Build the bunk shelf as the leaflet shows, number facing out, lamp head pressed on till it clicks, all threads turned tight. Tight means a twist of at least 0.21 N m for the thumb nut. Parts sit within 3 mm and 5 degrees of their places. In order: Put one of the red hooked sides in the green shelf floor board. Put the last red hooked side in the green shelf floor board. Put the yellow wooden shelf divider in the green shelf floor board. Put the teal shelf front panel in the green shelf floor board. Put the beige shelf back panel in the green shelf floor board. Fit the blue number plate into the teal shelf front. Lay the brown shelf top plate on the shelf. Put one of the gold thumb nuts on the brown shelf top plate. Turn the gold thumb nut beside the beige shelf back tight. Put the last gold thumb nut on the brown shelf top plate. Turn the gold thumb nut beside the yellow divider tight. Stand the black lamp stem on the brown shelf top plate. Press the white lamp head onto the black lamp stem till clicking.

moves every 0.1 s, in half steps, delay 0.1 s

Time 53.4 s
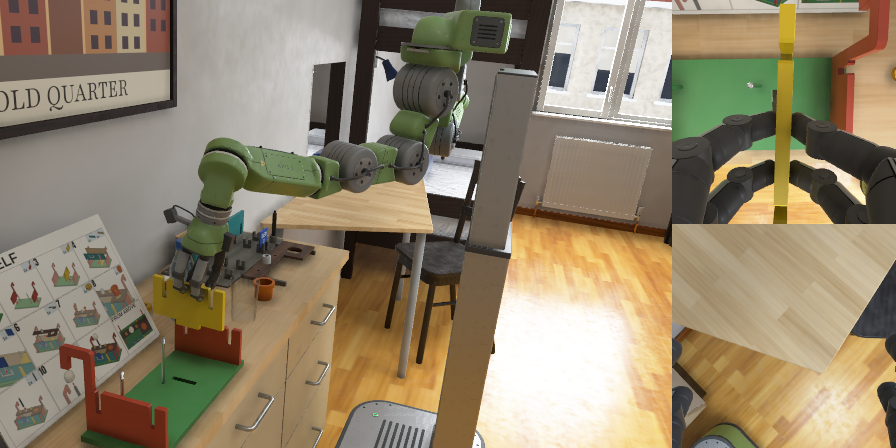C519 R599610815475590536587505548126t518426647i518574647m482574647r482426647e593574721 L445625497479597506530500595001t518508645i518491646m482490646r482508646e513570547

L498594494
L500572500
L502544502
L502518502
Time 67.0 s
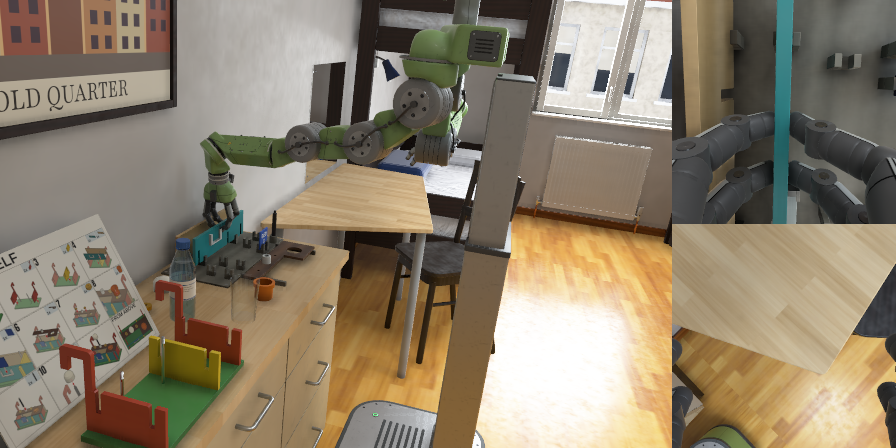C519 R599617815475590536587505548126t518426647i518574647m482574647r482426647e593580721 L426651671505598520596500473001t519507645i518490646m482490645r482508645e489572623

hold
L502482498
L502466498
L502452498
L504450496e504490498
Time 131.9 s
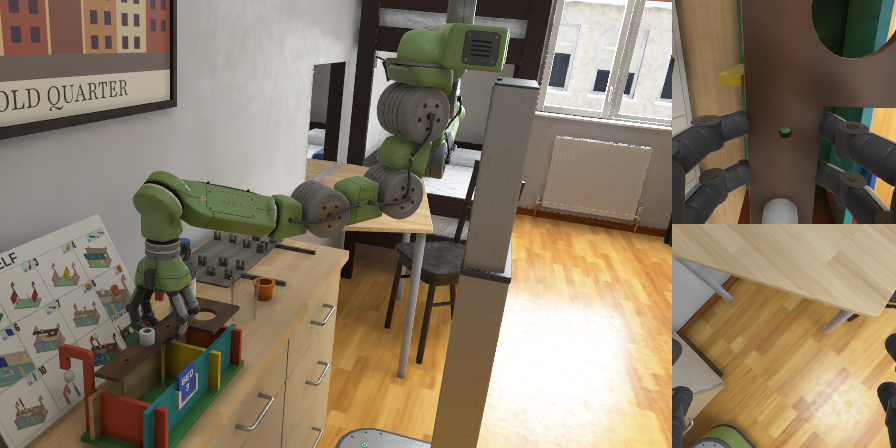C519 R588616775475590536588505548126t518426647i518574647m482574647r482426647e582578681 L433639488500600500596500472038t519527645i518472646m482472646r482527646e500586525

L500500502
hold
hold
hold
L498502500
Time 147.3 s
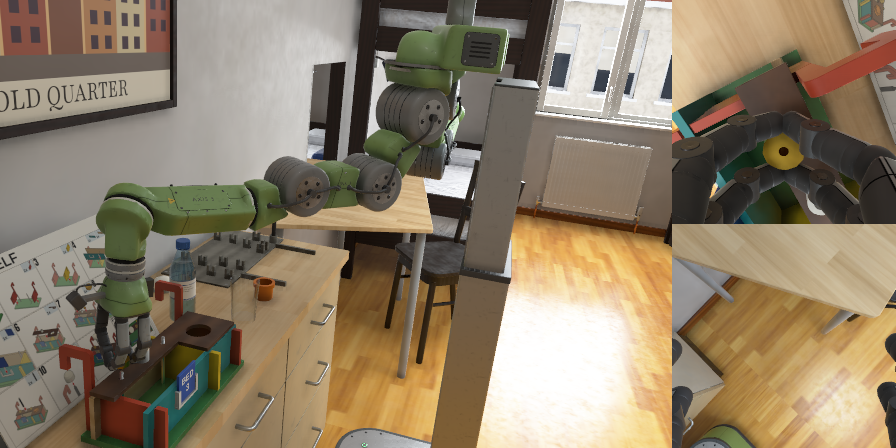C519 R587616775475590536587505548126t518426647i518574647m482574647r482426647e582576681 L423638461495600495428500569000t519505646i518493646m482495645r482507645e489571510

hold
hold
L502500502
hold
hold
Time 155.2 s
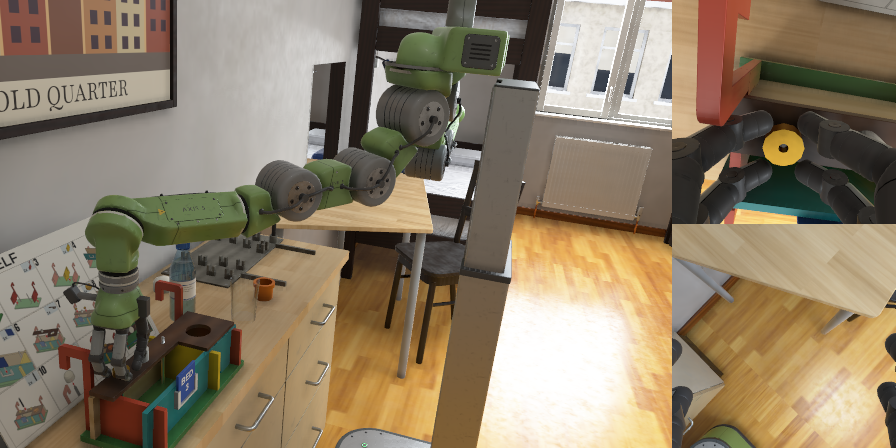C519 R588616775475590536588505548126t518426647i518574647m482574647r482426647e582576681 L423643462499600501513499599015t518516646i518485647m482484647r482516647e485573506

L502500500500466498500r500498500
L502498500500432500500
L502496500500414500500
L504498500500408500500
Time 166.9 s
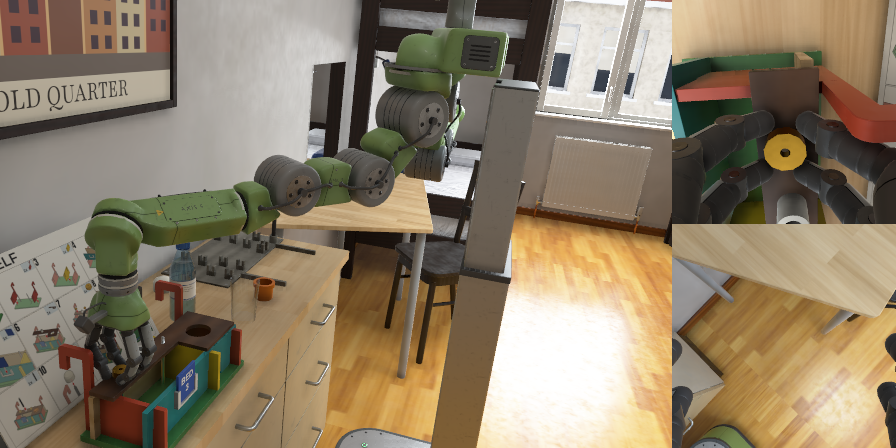C519 R588616775475590536587505548126t518426647i518574647m482574647r482426647e582576680 L423644462500600501406499533013t519515647i518486647m482485647r482515647e485570506

hold
Lt500495500i500505500m500506500r500495500
hold
Lt500495500i500506500m500506500r500495500
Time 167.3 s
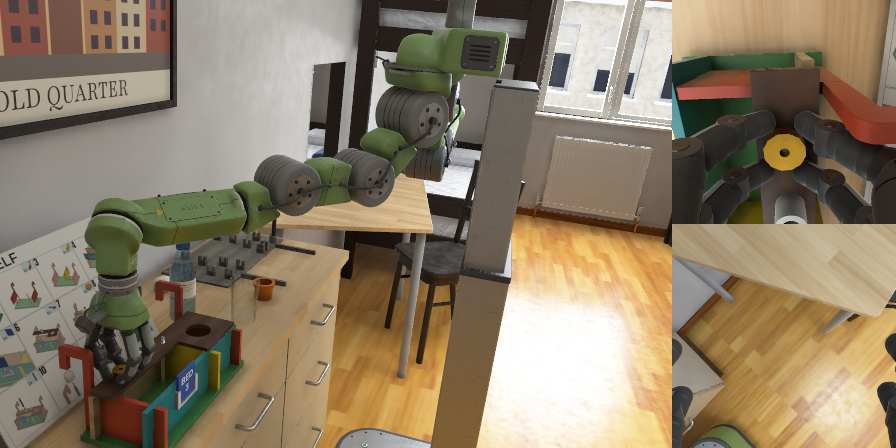C519 R588616775475590536587505548126t518426647i518574647m482574647r482426647e582576680 L423644462500600501406499534006t519511647i518489647m482489647r482512647e485570506

Lt500495500i500506500m500506500r500495500
Lt500497500i500506500m500502500r500495500
Lt500495498i500507497m500508496r500493497
Lt500490494i500515491m500517491r500485492
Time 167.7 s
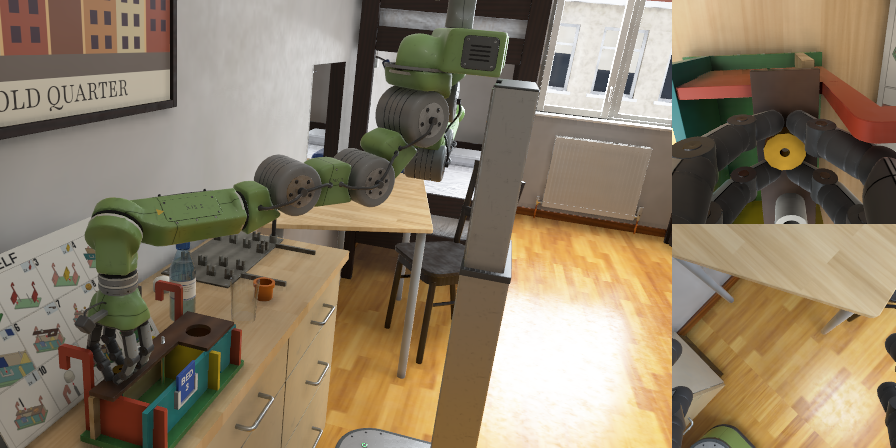C519 R588616775475590536587505548126t518426647i518574647m482574647r482426647e582576680 L423644462499600501406499534001t519509647i518492648m482491648r482510648e485570506

Lt500485491i500522486m500524486r500477487
L502496500500508500500t499485493i500523488m500523488r500477488
L502494500500522500500
L502494500500546502500
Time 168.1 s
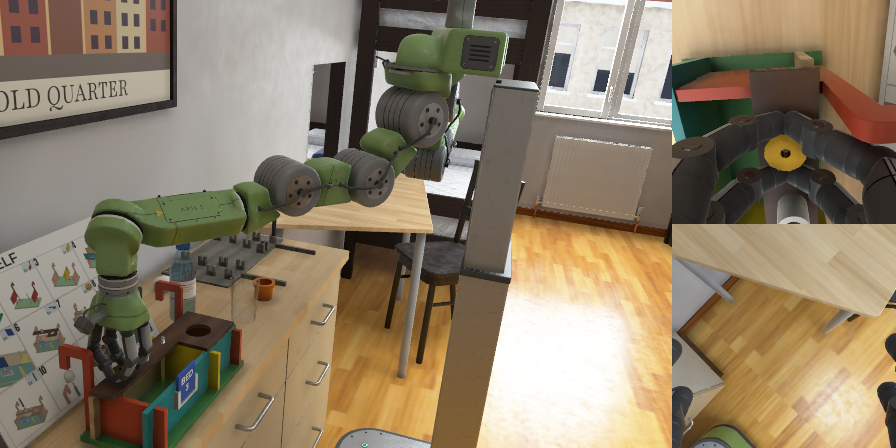C519 R587616775475590536587505548126t518426647i518574647m482574647r482426647e582576680 L423644462500600501407500538000t519505645i518494646m482497645r482507646e485570506

L502494500500578502500i500522488
L502496500500602502500
L502496500500610500500
L502496502500610500500
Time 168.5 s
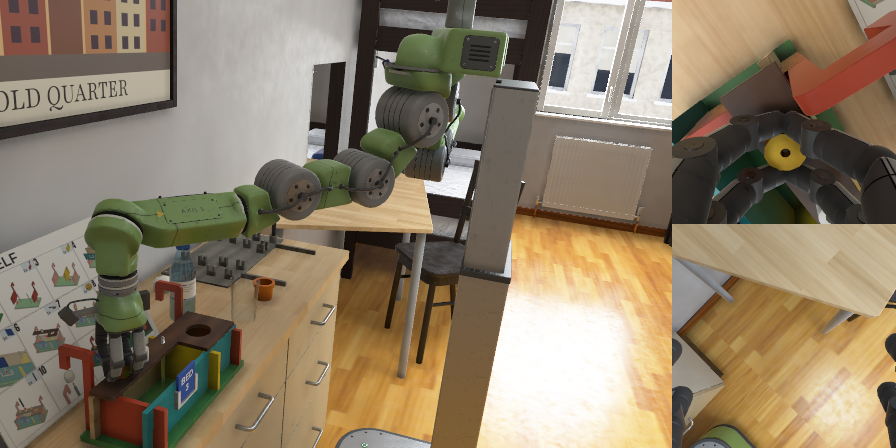C519 R587616775475590536587505548126t518426647i518574647m482574647r482426647e582576680 L423644462500600501445499583000t519505646i518494646m482497645r482507646e485572506

L502496502500610502500
L502496502500590502500
L504496502500548502500
hold
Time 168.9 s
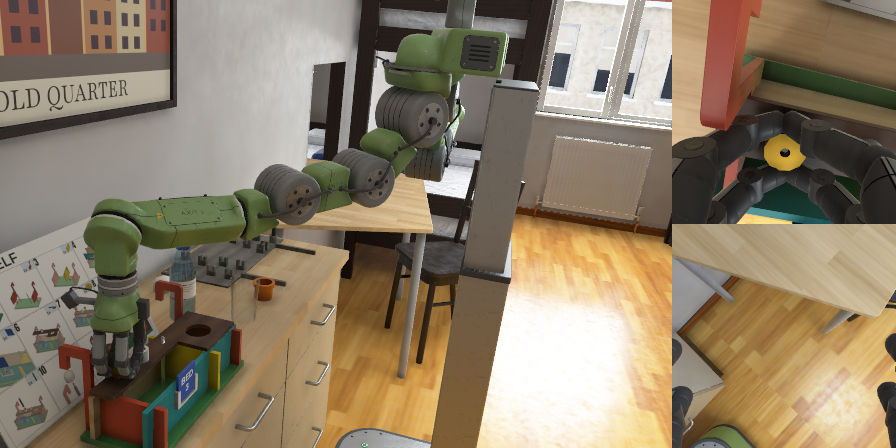C519 R587616775475590537587505548126t518426647i518574647m482574647r482426647e582576680 L423644462500600501511499599000t519505646i518494646m482497645r482507646e485574506

Le498514500
hold
hold
L504496500500500500500
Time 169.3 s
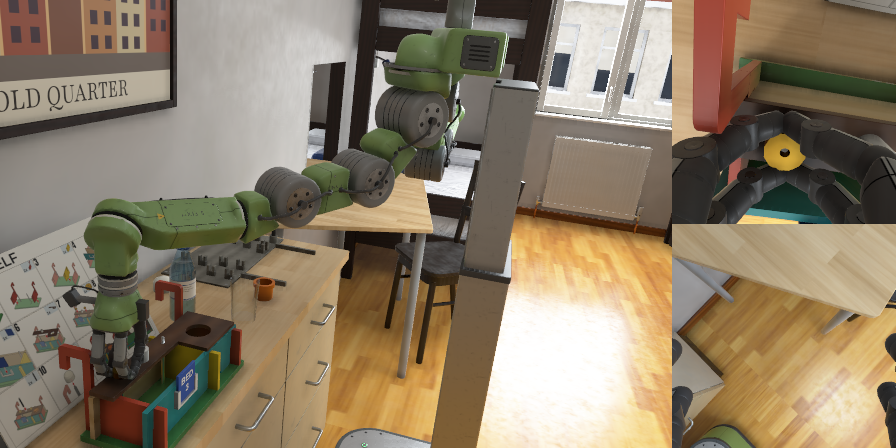C519 R587616775475590537588505548126t518426647i518574647m482574647r482426647e582576680 L423644462500600501514499599000t519505646i518494646m482497645r482507646e485576507

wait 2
Lt500489494i500520489m500518490r500480490
Lt500496497i500510494m500508495r500489494
Lt500506500i500497499m500495500r500502499
L502496502t499509501i500492500m500489501r500507500
Li500491501
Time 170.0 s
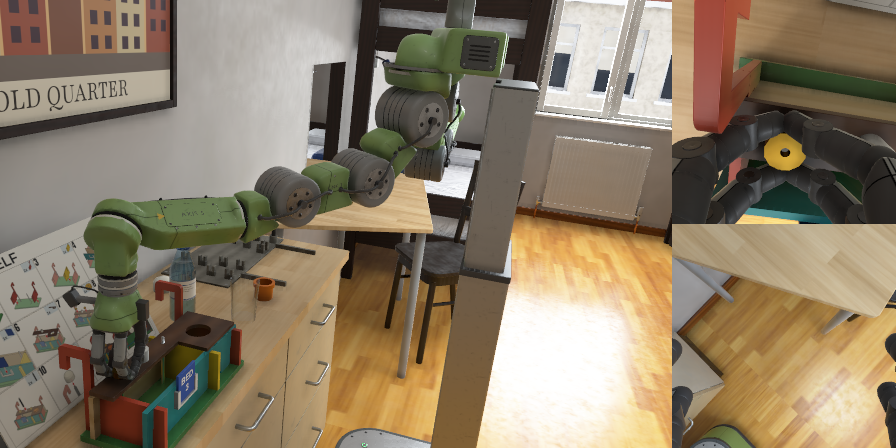C519 R587616775475590537588505548126t518426647i518574647m482574647r482426647e582576680 L423644462500600501514499599000t519508645i518492646m482494645r482509646e485576506

Lt499506501i500492501m500491501r500505501
L502498500i500497501m500496501
Lt500501500m500499500
L502498500500482500500i500501500
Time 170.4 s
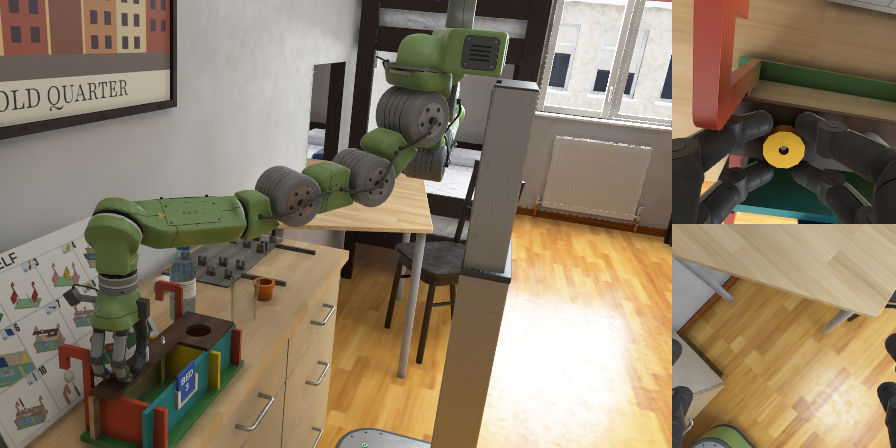C519 R588616775475590536587505548126t518426647i518574647m482574647r482426647e582576680 L423644462499600501514499599015t518515646i518484647m482485647r482514646e485575506

L502498500500448500500m500501500e502500500
L502498500500420500500
L502500500500410498500t500499500
L502498500500408498500
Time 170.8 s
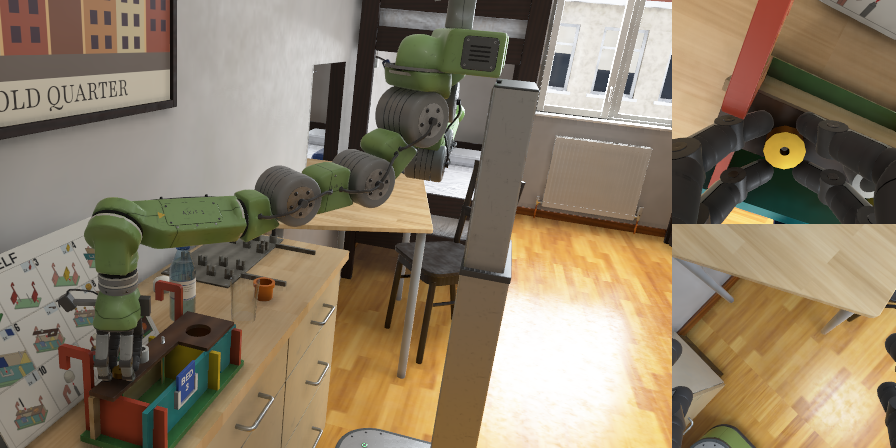C519 R587616775475590536587505548126t518426647i518574647m482574647r482426647e582576680 L423644462499600501480499598014t518515646i518485647m482485646r482514646e485575507

L502498500500408500500e502490500
L504498500500408500500
L504498500500408500500
L502498500500424500500e500492500
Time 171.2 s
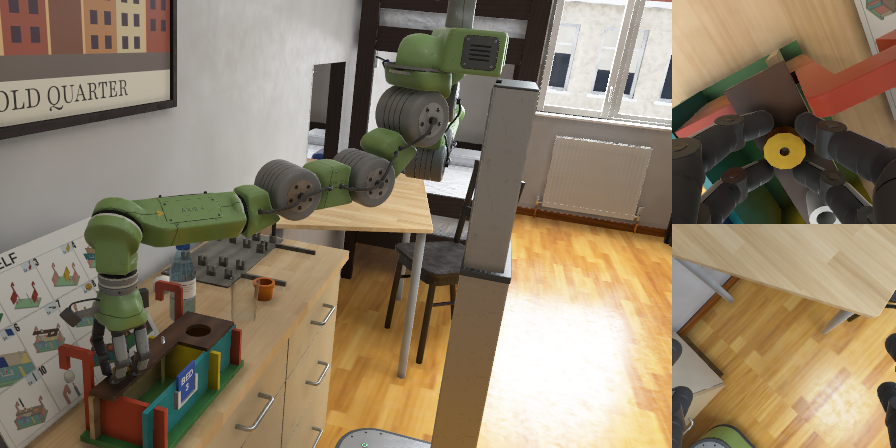C519 R588616775475590536587505548126t518426647i518574647m482574647r482426647e582576680 L423644462500600501418499557013t518514646i518485647m482486647r482514646e485571506

L502500500500460500500
hold
hold
hold
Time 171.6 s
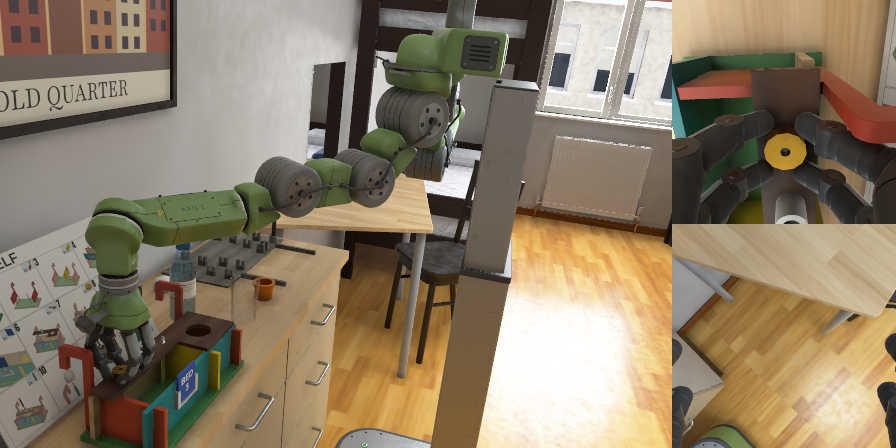C519 R588616775475590536588505548126t518426647i518574647m482574647r482426647e582576680 L423644462499600501406499534013t518514646i518485647m482486647r482514646e485571506

Lt500495500i500506500m500505500r500495500
hold
Lt500495500i500506500m500505500r500495500
Li500506500m500505500r500499500
L502498500t500501500i500503500m500505500
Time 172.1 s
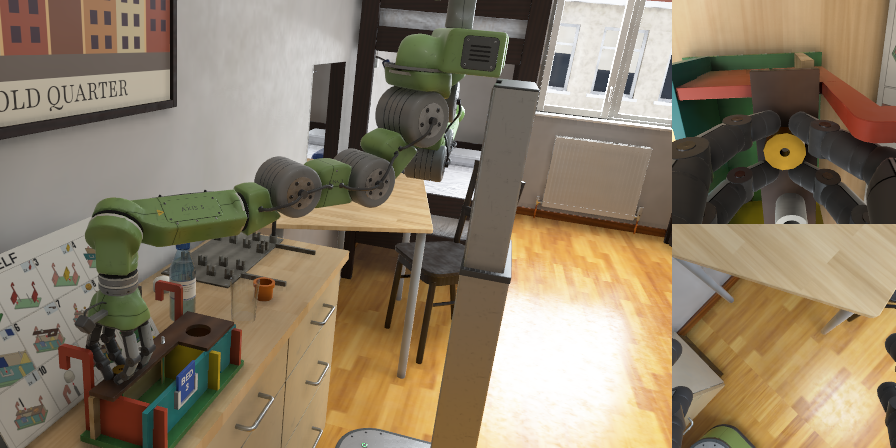C519 R588616775475590536588505548126t518426647i518574647m482574647r482426647e582576680 L423644462499600501406499534004t518510647i518490647m482490647r482511647e485571506

Lt500497499i500504498m500503498r500496498
Lt500491496i500512494m500511494r500486494
Lt500487494i500516491m500515492r500482491
L502498500500516500500i500515493r500484493
L502496500500552500500i500514493m500514493
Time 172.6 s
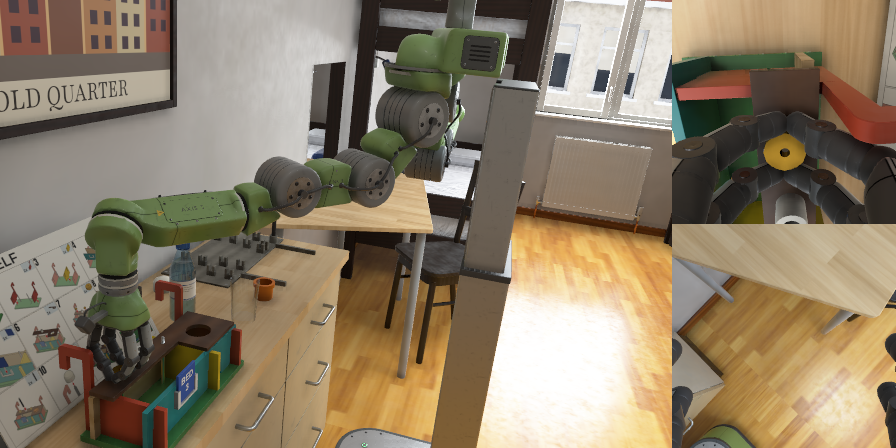C519 R587616775475590536588505548126t518426647i518574647m482574647r482426647e582576680 L423644462499600501406499535000t518507646i518495645m482494645r482506645e485571506

L502496500500580500500t500491496
L502496500500590502500t500490496i500515493m500514493r500486494
L502496500500592502500t500489495i500517491m500516492r500484492
L502496500500594502500t500487493i500519489m500518490r500481490
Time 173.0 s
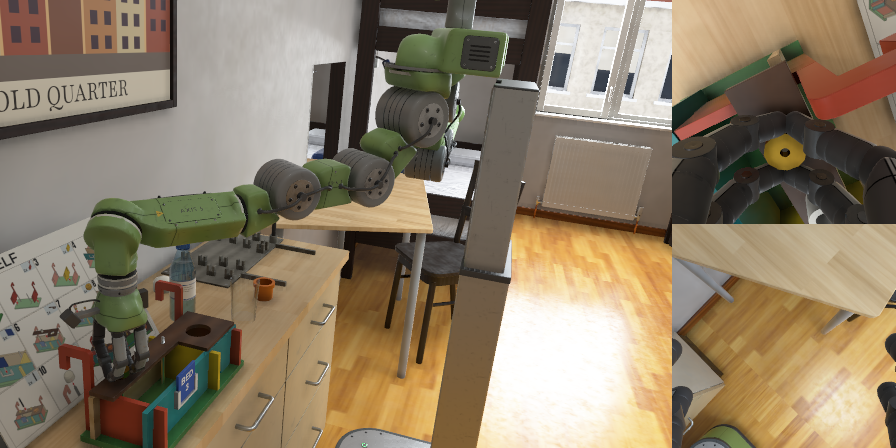C519 R587616775475590536587505548126t518426647i518574647m482574647r482426647e582576680 L423644462499600501440499580000t519506646i518495645m482495645r482506645e485573506

L502496500500592500500t500486493i500521489m500520490r500480490
L502494502500592500500t499488494
L502494502500576502500
L502496502500540502500m500517490
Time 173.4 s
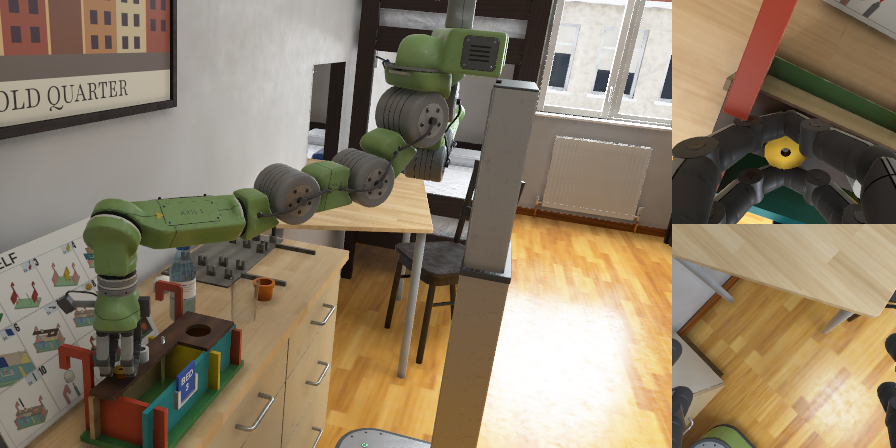C519 R587616775475590537587505548126t518426647i518574647m482574647r482426647e582576680 L423644462500600501503499600000t520503645i518497645m482497645r482503644e485575506

Lt499490495i500517491m500515492r500485492
Lt499493496i500514493m500511494r500488494
hold
Lt499494497i500512494m500510495r500490495
Lt499500499i500504497m500502498r500497498
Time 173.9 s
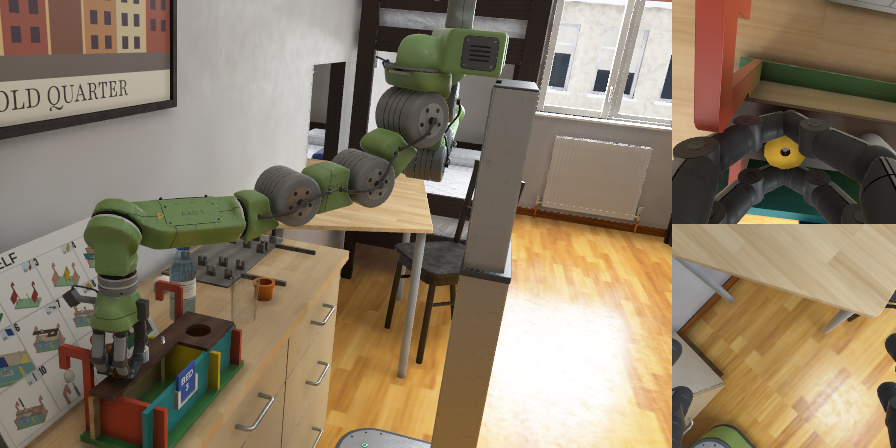C519 R587616775475590537587505548126t518426647i518574647m482574647r482426647e582576680 L423644462500600501513499599000t520503645i518497645m482498645r482503644e485575506

Lt499508501i500493500m500492501r500507501
Lt499511502i500489501m500488502r500511502
Lt499511502i500489501m500488502r500512502
Lt499506501i500490502m500491502r500510502
Lt500501500i500497501m500497500r500504501
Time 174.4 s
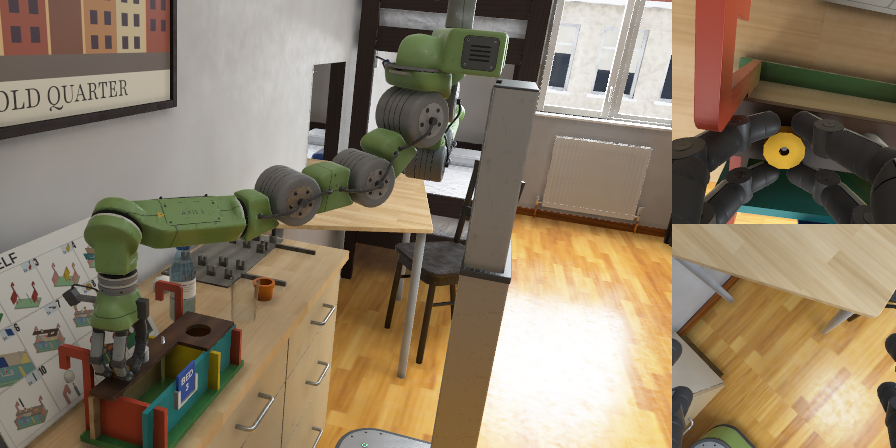C519 R588616775475590536588505548126t518426647i518574647m482574647r482426647e582576680 L423644462499600501513499599012t519515647i518486646m482486646r482514646e485575507

Lt500499500r500500501
L504498498500484500500i500502500m500501500r500498500
Re500498500 L504498500500448500500e500504500
L502498500500420500500
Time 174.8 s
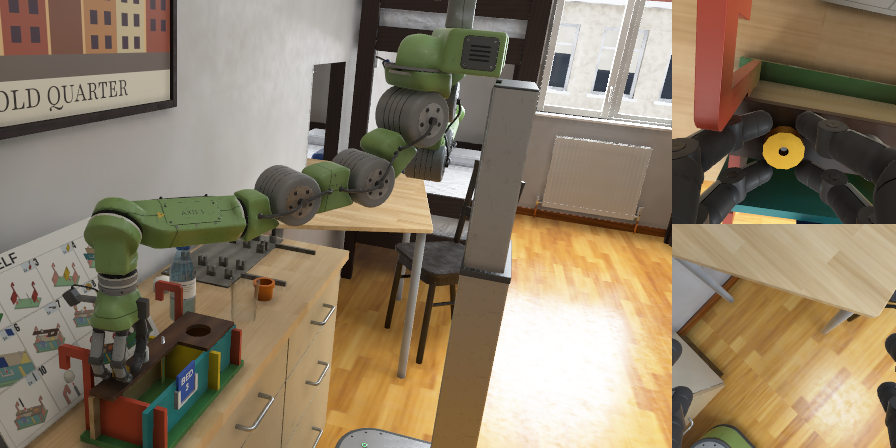C519 R588616775475590536588505548126t518426647i518574647m482574647r482426647e582576680 L423644462499600501509499600014t518515647i518485647m482485646r482516647e485575507

L502500500500410498500
L502498500500408498500
L502498500500408500500e502490500
L502498500500408500500
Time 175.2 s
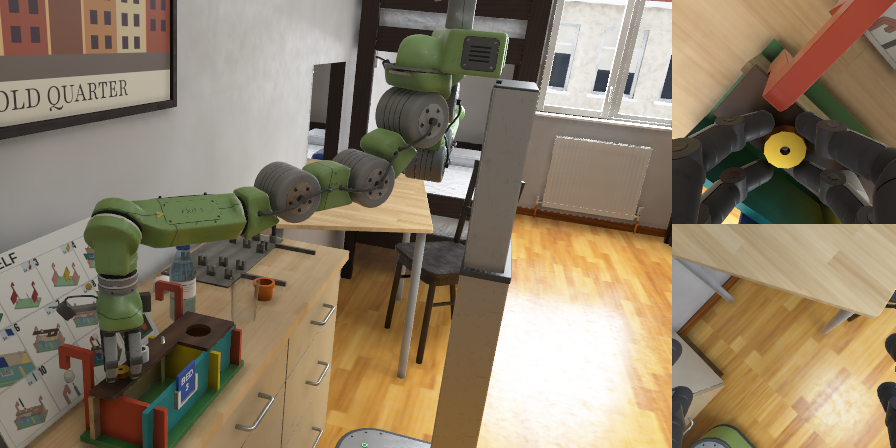C519 R588616775475590536587505548126t518426647i518574647m482574647r482426647e582576680 L423644462500600501449499586013t518515647i518486647m482485647r482515647e485573506

L502498500500408500500
L502498500500424500500e500490500
L502498500500460500500
hold
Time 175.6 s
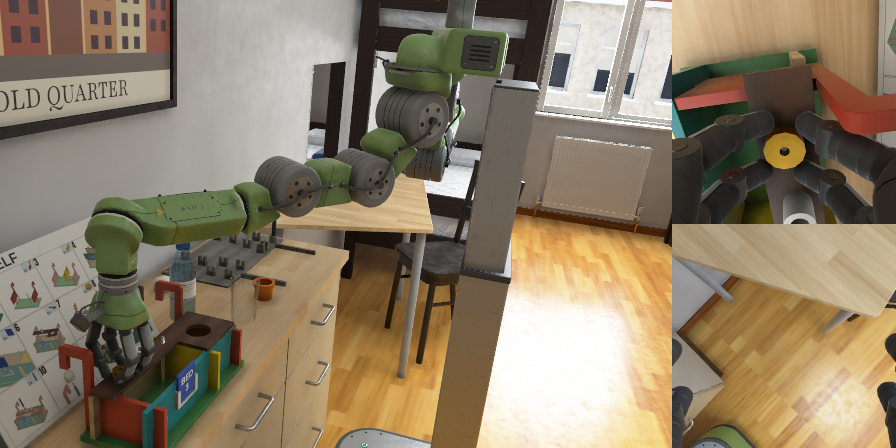C519 R588616775475590536587505548126t518426647i518574647m482574647r482426647e582575680 L423644462499600501406499535013t518515647i518486647m482485647r482515647e485571506

hold
L502498500500500500500t500498500i500502500m500502500r500497500
Lt500495500i500505500m500505500r500494500
Lt500495500i500505500m500505500
Lt500495500i500505500m500505500r500494500
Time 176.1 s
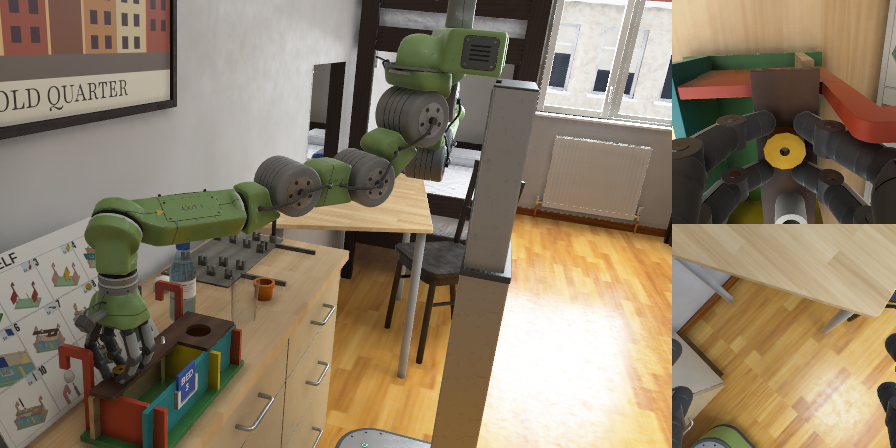C519 R588616775475590536587505548126t518426647i518574647m482574647r482426647e582575680 L423644462499600501406499534009t518512647i518487647m482487647r482512647e485571506

Lt500495500i500505500m500505500r500494500
Lt500495500i500505500m500506500r500499500
Lt500498499i500504498m500504498r500495498
Lt500493496i500512494m500512494r500487493
